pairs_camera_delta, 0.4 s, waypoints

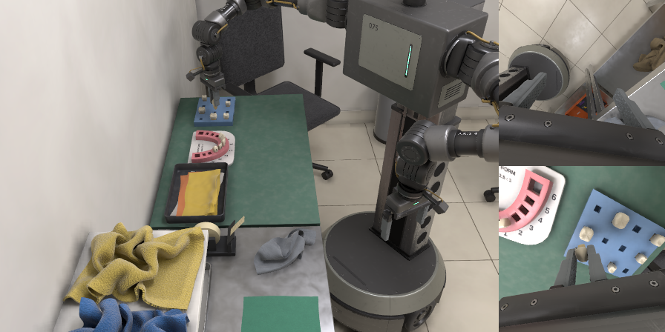R -136 -254 1904, 5 77 63, -59 -49 65, 18. L 406 161 1280, 5 77 63, -89 32 -33, 108. Base. Camera 1096, -5 -78 -63

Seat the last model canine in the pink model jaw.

R: position x=+6 y=+53 z=-65 rotation rx=+1.4 ry=+22.5 rz=+18.2 grip=-18 | L: position x=+0 y=+0 z=+0 | base forward=+0 left=+0 turn_left=+0.0
